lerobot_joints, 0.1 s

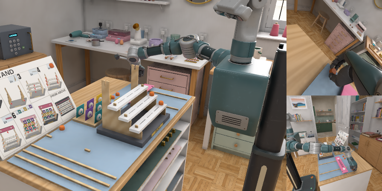R joints 94 38 -118 50 71 -73 96, 690 -432 28, 0 1 -100, 25 -97 -1, 13, tips 16 34 123, 24 60 124, 5 63 125, -10 41 58, -22 41 53. Torso joints 622. Base. Camera -57 938 624, 41 -82 -40, -89 -46 4
{"j1.pos": 94.4, "j2.pos": 38.1, "j3.pos": -118.0, "j4.pos": 50.4, "j5.pos": 70.9, "j6.pos": -72.8, "j7.pos": 95.5, "grip.pos": 13, "thumb_x.pos": 16.2, "thumb_y.pos": 33.7, "thumb_z.pos": 123.3, "index_x.pos": 24.2, "index_y.pos": 60.3, "index_z.pos": 124.3, "middle_x.pos": 5.1, "middle_y.pos": 62.7, "middle_z.pos": 124.9, "ring_x.pos": -9.9, "ring_y.pos": 40.8, "ring_z.pos": 57.8, "little_x.pos": -21.6, "little_y.pos": 40.6, "little_z.pos": 52.7, "t1.pos": 621.6, "forward.pos": 0.0, "left.pos": 0.0, "turn_left.pos": 0.0}

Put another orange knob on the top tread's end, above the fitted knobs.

{"j1.pos": 97.5, "j2.pos": 39.0, "j3.pos": -120.0, "j4.pos": 53.7, "j5.pos": 72.1, "j6.pos": -73.9, "j7.pos": 96.1, "grip.pos": 0, "thumb_x.pos": 17.2, "thumb_y.pos": 61.7, "thumb_z.pos": 111.3, "index_x.pos": 21.2, "index_y.pos": 47.3, "index_z.pos": 119.4, "middle_x.pos": 5.3, "middle_y.pos": 47.0, "middle_z.pos": 117.6, "ring_x.pos": -9.9, "ring_y.pos": 41.8, "ring_z.pos": 55.8, "little_x.pos": -21.4, "little_y.pos": 41.2, "little_z.pos": 51.4, "t1.pos": 620.3, "forward.pos": 0.0, "left.pos": -0.1, "turn_left.pos": 0.0}
